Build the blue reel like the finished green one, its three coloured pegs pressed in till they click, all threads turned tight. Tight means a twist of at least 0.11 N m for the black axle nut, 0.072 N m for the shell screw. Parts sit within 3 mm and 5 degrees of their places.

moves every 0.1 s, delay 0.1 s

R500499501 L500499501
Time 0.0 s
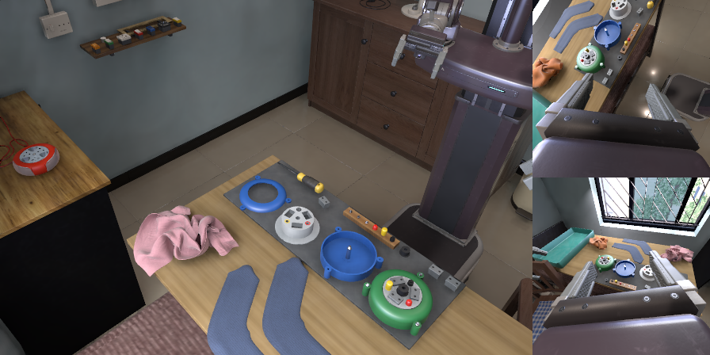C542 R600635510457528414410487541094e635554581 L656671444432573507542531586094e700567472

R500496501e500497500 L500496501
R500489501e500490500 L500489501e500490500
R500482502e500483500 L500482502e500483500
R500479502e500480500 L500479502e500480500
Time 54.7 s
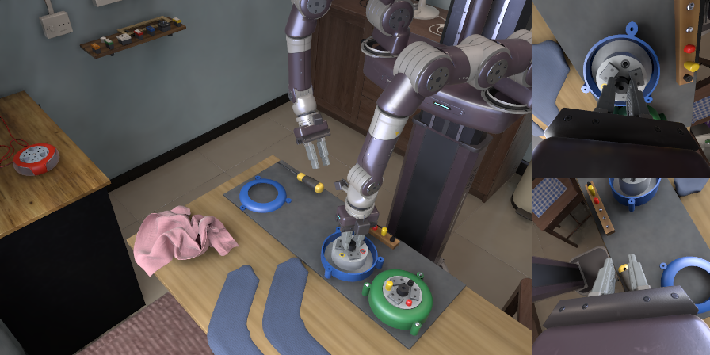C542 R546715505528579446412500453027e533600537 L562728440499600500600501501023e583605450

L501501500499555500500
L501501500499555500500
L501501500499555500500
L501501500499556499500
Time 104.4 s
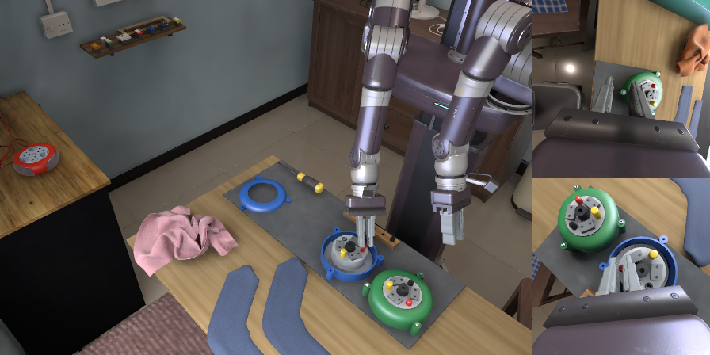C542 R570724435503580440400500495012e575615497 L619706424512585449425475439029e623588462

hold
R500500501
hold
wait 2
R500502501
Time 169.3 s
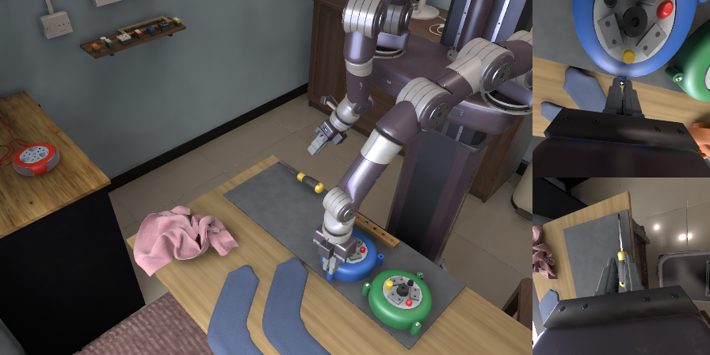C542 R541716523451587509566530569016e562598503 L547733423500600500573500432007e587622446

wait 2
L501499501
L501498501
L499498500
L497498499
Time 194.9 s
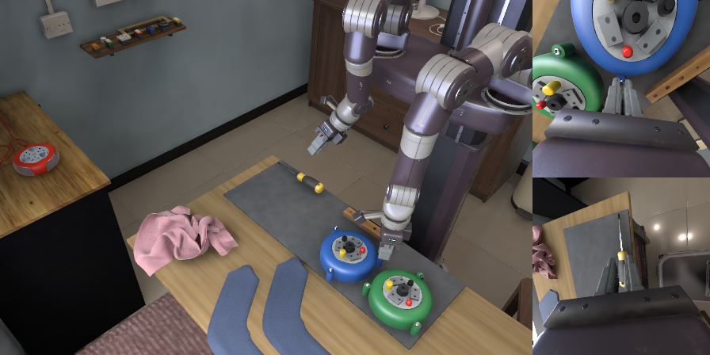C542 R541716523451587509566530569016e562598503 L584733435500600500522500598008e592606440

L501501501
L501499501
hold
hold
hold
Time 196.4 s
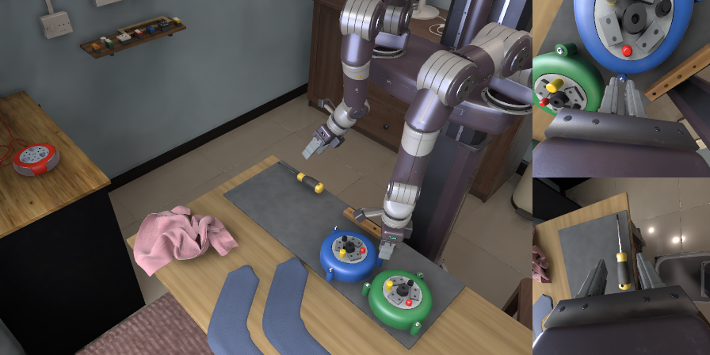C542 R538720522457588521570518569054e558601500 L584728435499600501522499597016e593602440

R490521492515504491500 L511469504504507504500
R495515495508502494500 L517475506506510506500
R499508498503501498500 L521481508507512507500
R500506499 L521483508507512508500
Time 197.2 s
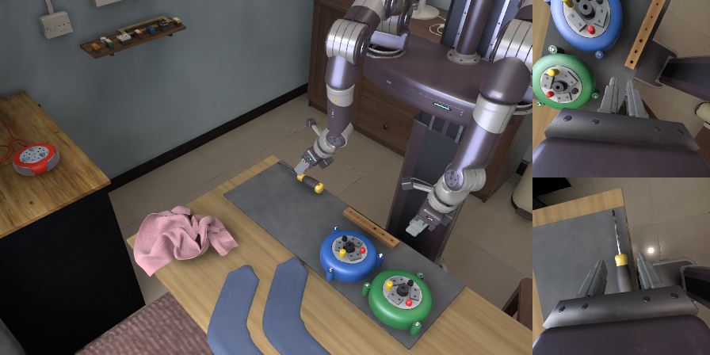C542 R535729519466587537574500568054e552610493 L604710441474593527562495578016e630590443

L537488512506514513500
L526491509504508507500
R499500501 L516494506502504503500
L507497503
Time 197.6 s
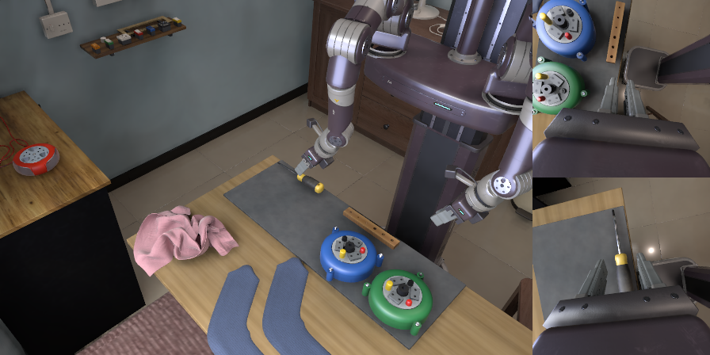C542 R535729519466587536574500568054e552610493 L616706444465586536573501568016e642589442

hold
hold
hold
hold
R500502501
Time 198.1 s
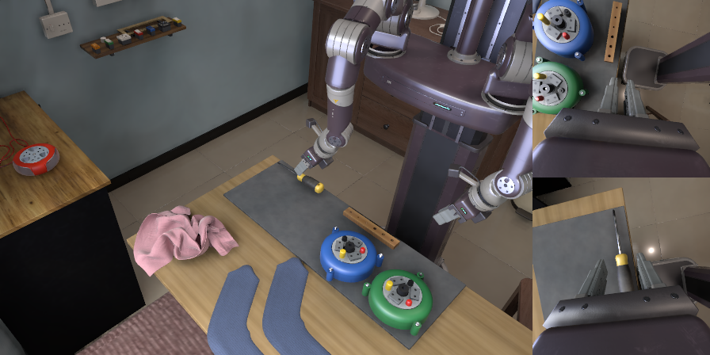C542 R535729519466587536574500568054e552610493 L616706444466586537573500568016e642589442

R500504501
R500505500
R501505501
R501505501
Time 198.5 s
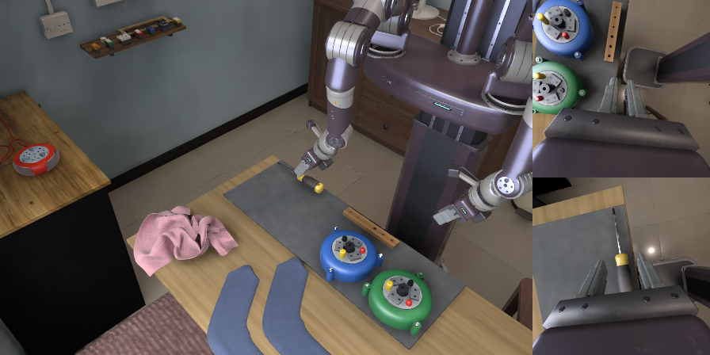C542 R535731518466587536574500568054e552612493 L616706444466587537573500568016e642589442

R500505500500499500500
R500505500
R501504501
R501504501500500500500
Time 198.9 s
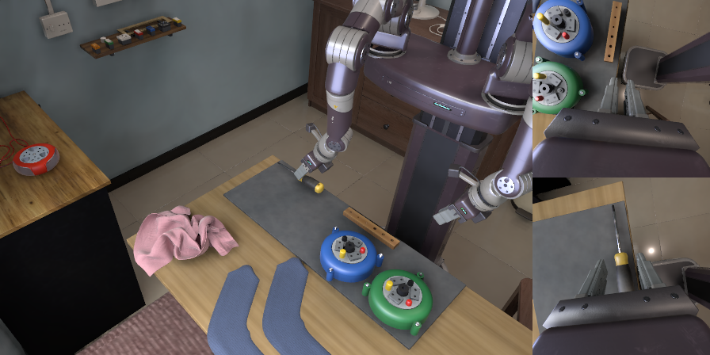C542 R535733518466587536573500568054e552614493 L616706444466587537573500568016e642589442

R500505501
R500505501
R501505501
R500505500
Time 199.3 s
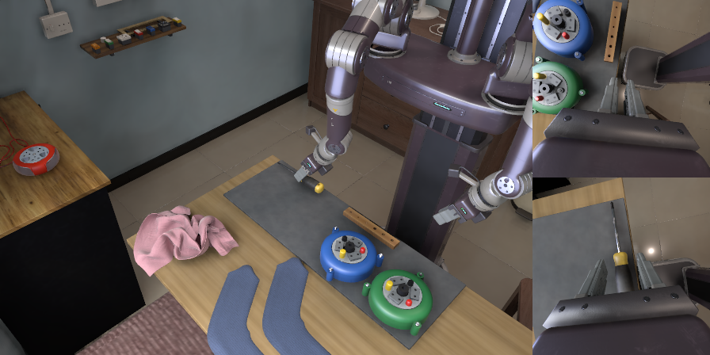C542 R535735518466587537573500568054e552616492 L616706444466587537573500568016e642589442

R500505500
R501505501
R501505501
R500505501
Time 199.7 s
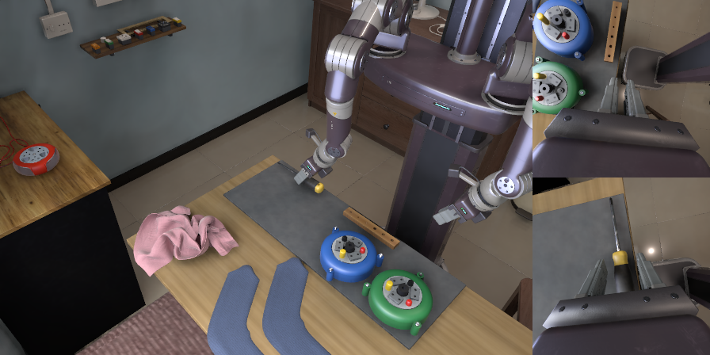C542 R535738518466587537573500568054e553619492 L616706444466587537573500568016e642589442

R500504501
R500502501
hold
hold
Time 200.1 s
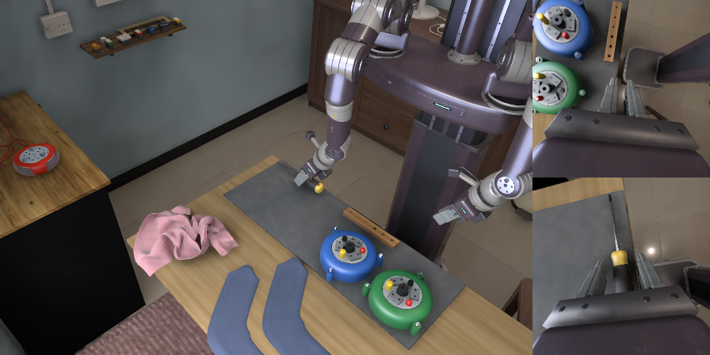C542 R535740518466587537573500568054e552621492 L616706444466587537573500568016e642589442

R500500501500500500461
hold
hold
hold
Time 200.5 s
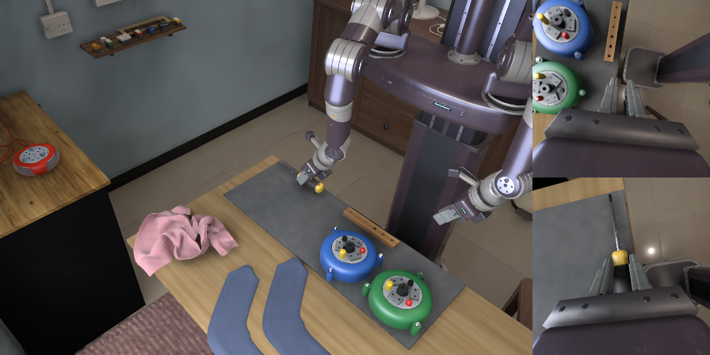C542 R535740518466587537573500568030e552621492 L616706444466587537573500568016e642589442

R501499501
R501493501
R501484501
R502472499500500497500
R505462497501501494500 L500498502500500500534
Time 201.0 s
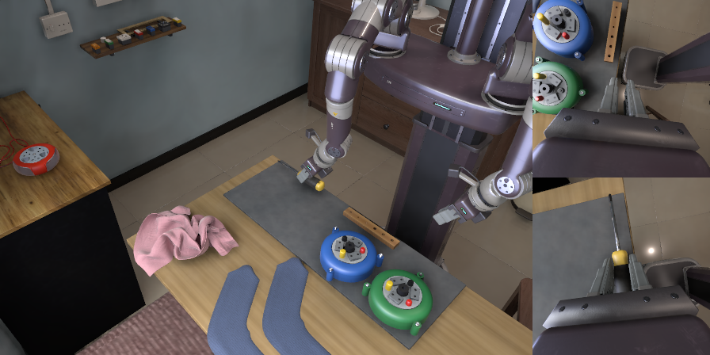C542 R535735518467587536573499568030e552614493 L616706444466587537573500568016e642589442

R510461493501503488500 L496495504
R515464488501505481500 L491491506
R516467485500505478500 L487489508
R519473481496504478500 L483486510
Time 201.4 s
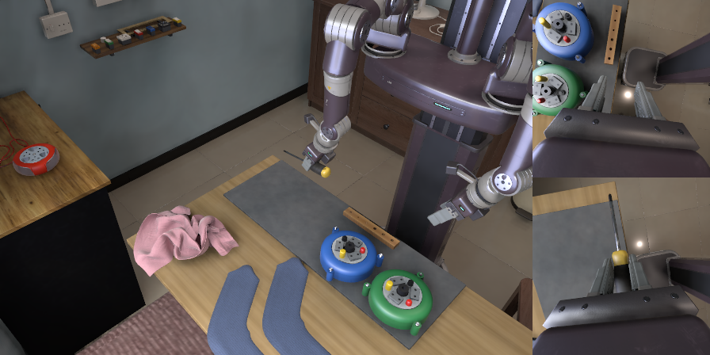C542 R540718513487592538574483565030e548594493 L613703446466587537573500568050e639586444

R522479477492504478500 L480483512
R523480475490505478500 L479482514
R523482471486505481500 L478481515
R522485468480504486500 L476479515
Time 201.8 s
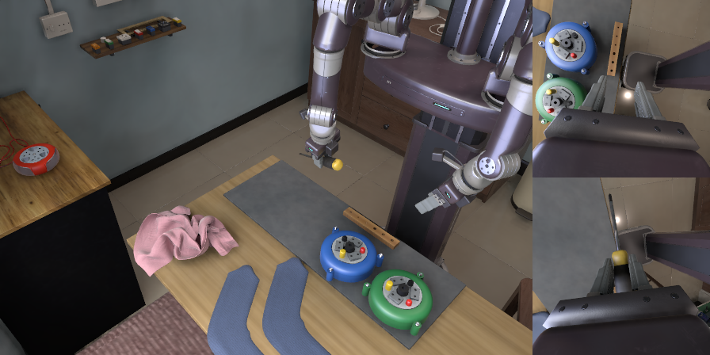C542 R549709503519594527570468563030e545585496 L604696451467587537574500568050e635580451

R521486468476504490500 L475479515
R519486468475504493500 L474478516
R517485468476504497500 L473477517
R516485468476505499500e505494507 L472476517e487482511
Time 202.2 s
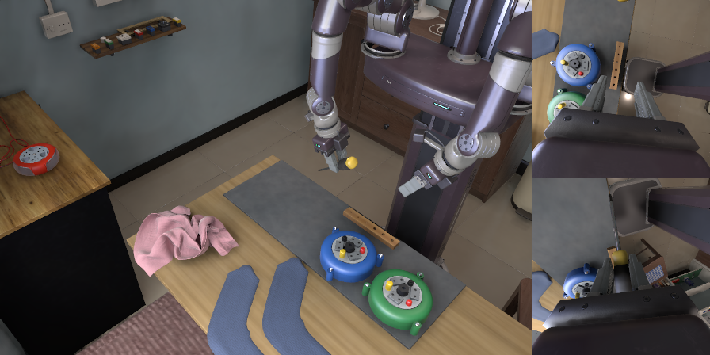C542 R558703489532595494570481569030e547579501 L593687458467587536574500568050e630572459

R515485472479504500500 L471475517
R511485477486502501500 L468474518
R509489487493501500500 L471476518
R505494495 L478481514
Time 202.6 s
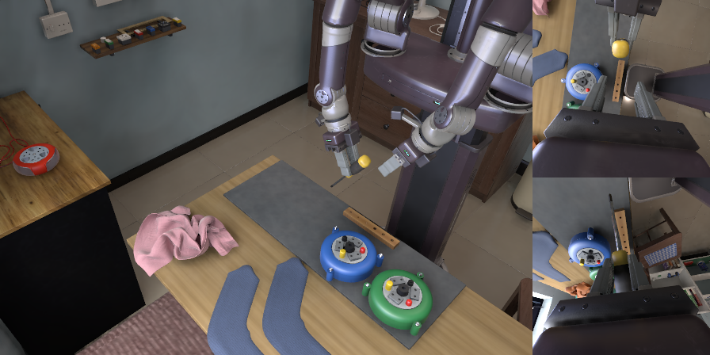C542 R564697478531590469573499568030e554576505 L580676465467587536573500568050e625565465

L486488508501500501500
hold
R500499500 L500498501
hold
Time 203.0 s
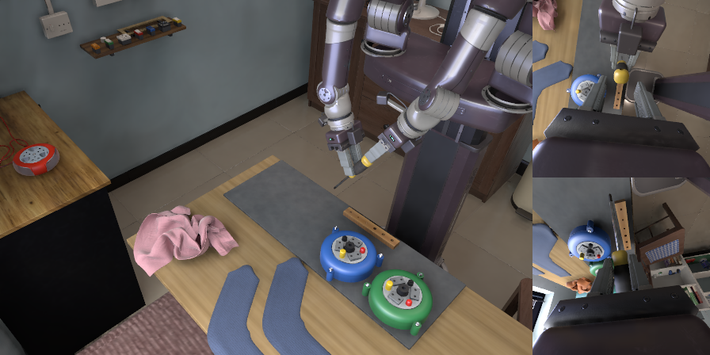C542 R565696477531589468574499568030e554576505 L574673468466587537574500568050e625563466

hold
L498507504
L494515507499500500500
L493519509
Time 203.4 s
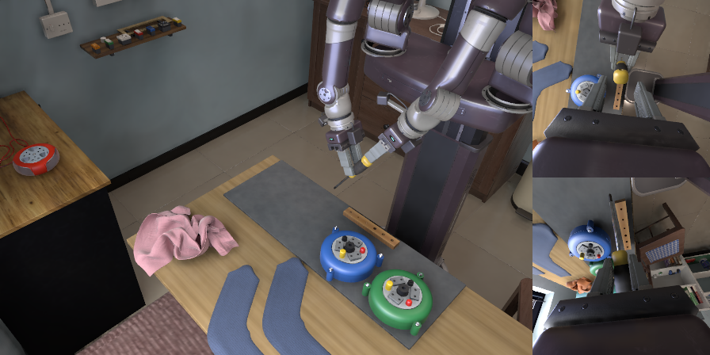C542 R565696477531589468574499568030e554576505 L574675469466587537573500568050e623566466

L493519509
L494519509500500500500
L494518509
L494517508
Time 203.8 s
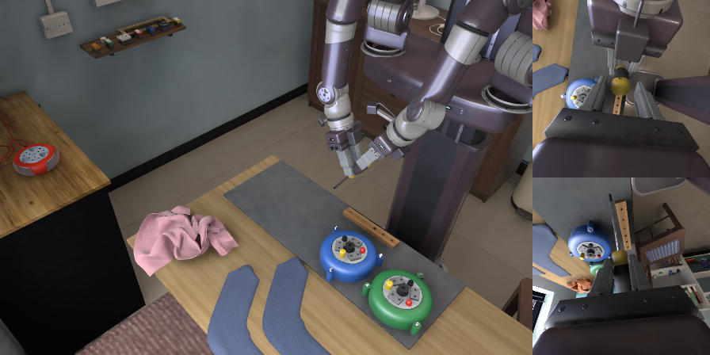C542 R565696477531589468574499568030e554576505 L570684473467587536574500568050e617573466

L495514507
L498507504
L500502501
hold
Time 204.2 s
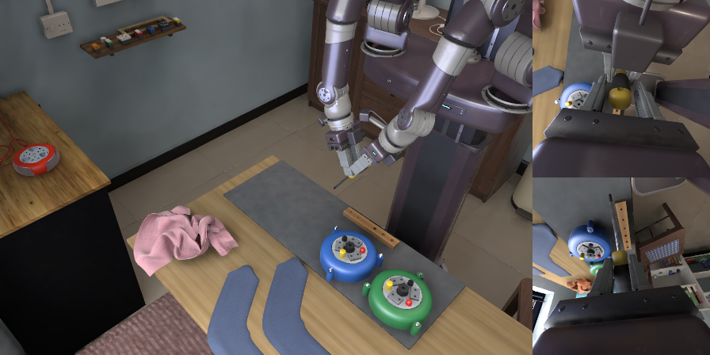C542 R565696477531589468574499568030e554576505 L568689475467587536573500568050e615576467

L501499501
L501499501500500500465
hold
hold
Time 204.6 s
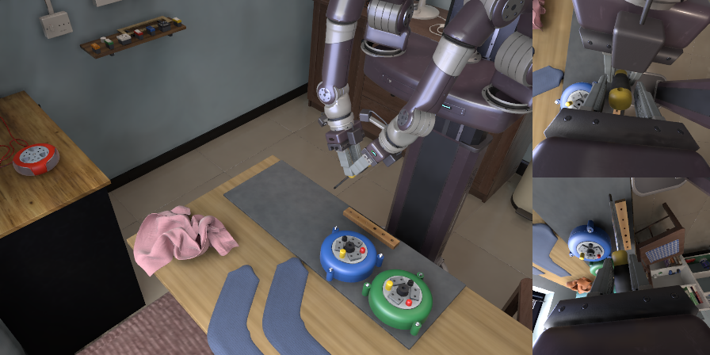C542 R565696477531589468574499568030e554576505 L568689475467587536573500568035e615576467

hold
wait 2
R501499500500500500523
L501499501
R501500501
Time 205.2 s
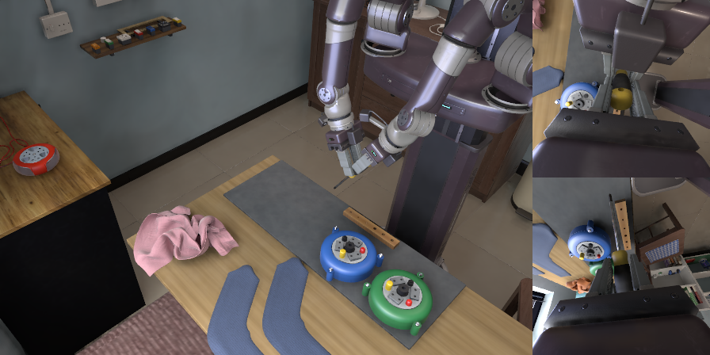C542 R565696476531589468574499568053e554576505 L568689475467587536573500568032e615576467

hold
R499495503e502497506
R496486506e503489513
R494478509e503482517
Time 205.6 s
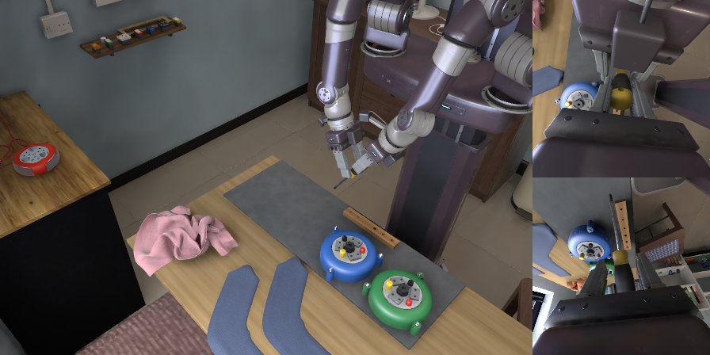C542 R564695477531589468574499568053e554576506 L568689475467587536573500568032e615576467

R492473510e503477519
R489482512
R485501514
R481518516 L498500497499496497500
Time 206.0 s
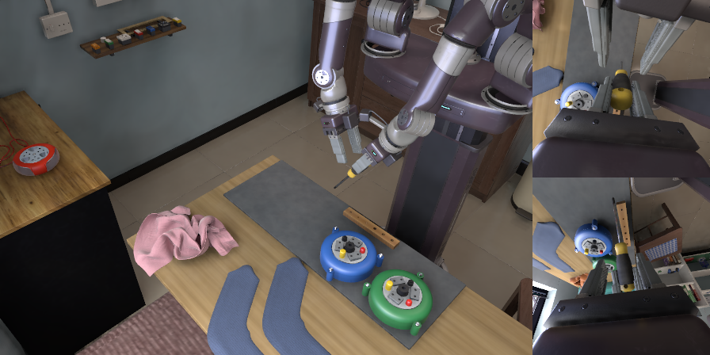C542 R559686482531589467574499568053e552569515 L568689475467587536573500568032e615576467

R478529516 L493500493498490491500
R479532515500500501500 L489500489496483486500
R483527513 L487500485494477483500
R487521512e500525516 L486500484493474482500
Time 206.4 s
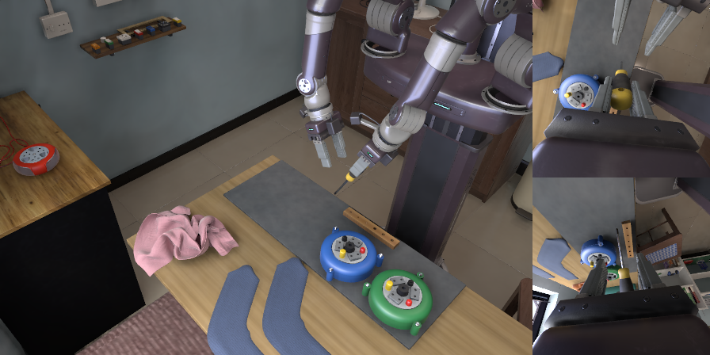C542 R550699488531589468573499568053e542581517 L565689471476593526558492581032e606572466

R491515509500500501500 L486500485492473484500
R495510506 L487499485491474486500
R496507504e500509505 L487500485491476488500
Re505506505 L487503485492481491500
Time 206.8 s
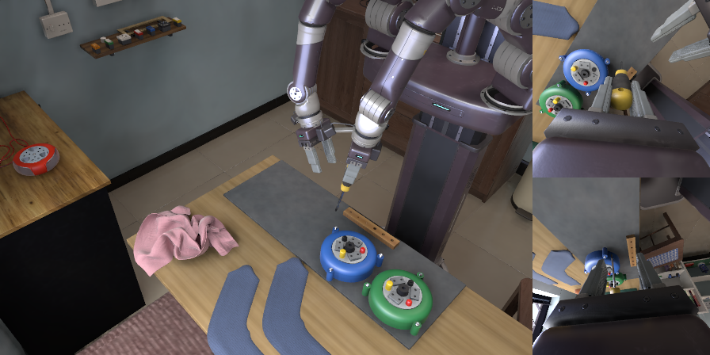C542 R546705492531589467573499568053e543587522 L558690464493599508520493598032e593571468

L490503489494487494500
R502500500 L496501494
L501499498499498500500
L502499500
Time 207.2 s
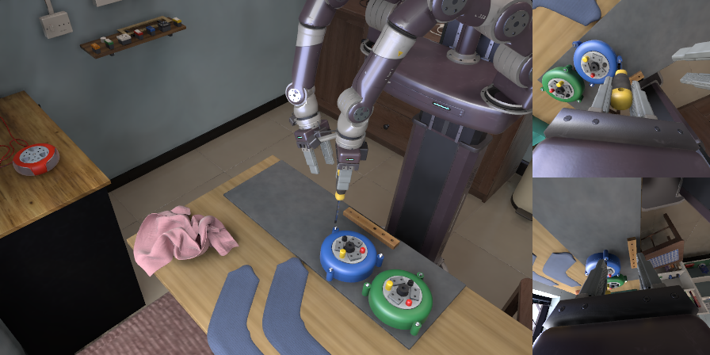C542 R545706492531589467573500568053e544588522 L554691460500600501504499600032e590574469

hold
hold
hold
hold
R502499499
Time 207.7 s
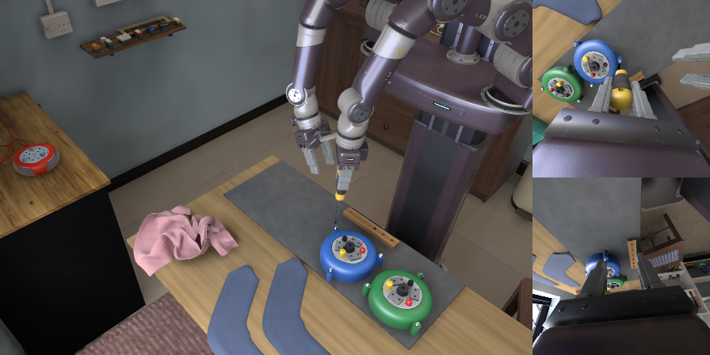C542 R545706492530590468573500568053e544588522 L554691460500600500504500600032e590574469

hold
R501499500
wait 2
L502502498
L504505496
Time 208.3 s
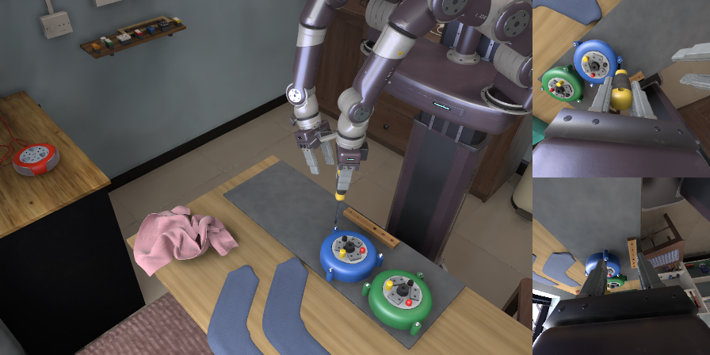C542 R545706492530590468573500568053e544588522 L554691459500600500504500600032e590574468

L504506497
L502506499
L501504500
hold
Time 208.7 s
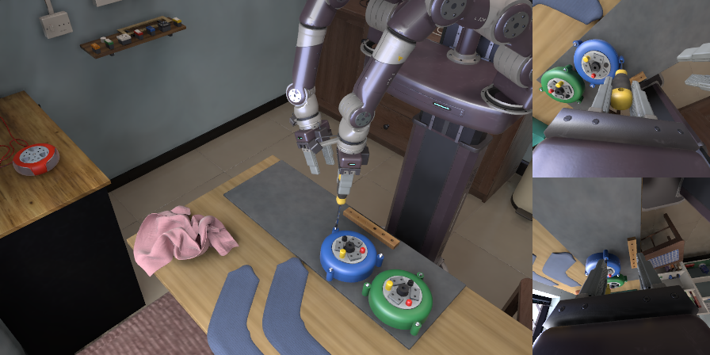C542 R545706492530590468573500568053e544588522 L555694458500600500504500600032e590576468

hold
hold
L502502500500525500500
L502502500499549500500
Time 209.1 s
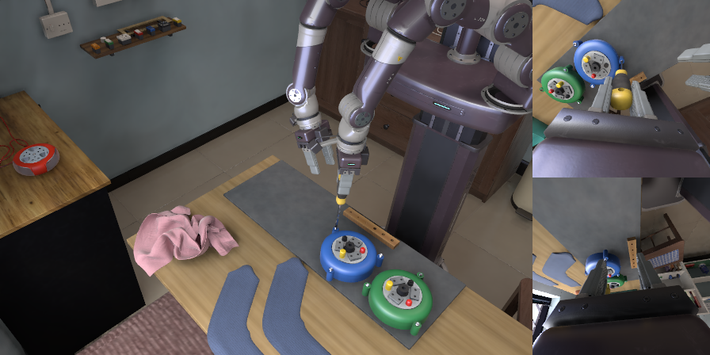C542 R545706492530590467573500568053e544588522 L555694458500600500504500600032e589576468

L502503501499556500500
L502503500499557500500
L502503500499558500500
L502503500499558499500
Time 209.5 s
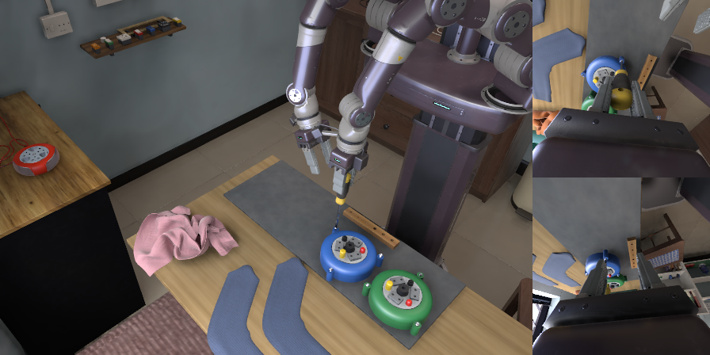C542 R545706492530590467573500568053e544588522 L555694459499600500581501558032e590576467

L502503500499558499500
L502503500499558500500
L503503500498557500500
L502503499498557500500
